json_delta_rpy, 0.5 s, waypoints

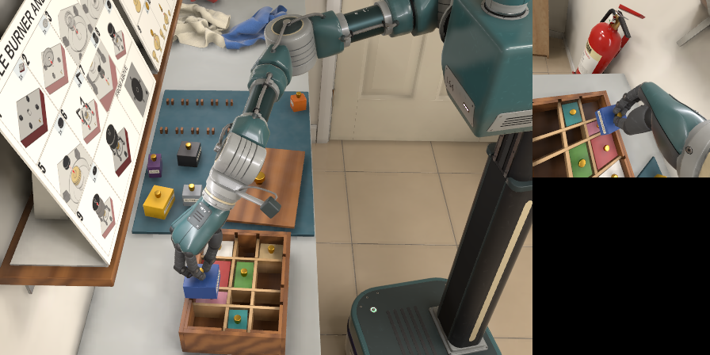R 635 194 142, 2 1 -100, 86 51 3, 4, tips 15 37 124, 24 54 125, 7 59 125, -10 40 61, -20 37 57. Base. Camera 647 893 1043, -13 -70 -70, -98 19 0

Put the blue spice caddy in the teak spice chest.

{"arm": {"position": {"x": -1.8, "y": 48.1, "z": -11.7}, "rotation": {"roll": -0.2, "pitch": -0.3, "yaw": -0.7}, "grip": 0.00, "thumb": {"thumb_x": 0.8, "thumb_y": 9.9, "thumb_z": -3.1}, "index": {"index_x": -1.8, "index_y": -3.3, "index_z": -0.9}, "middle": {"middle_x": -0.3, "middle_y": -5.3, "middle_z": -2.1}, "ring": {"ring_x": -0.1, "ring_y": 0.1, "ring_z": -0.5}, "little": {"little_x": 0.6, "little_y": -0.1, "little_z": 0.3}}}
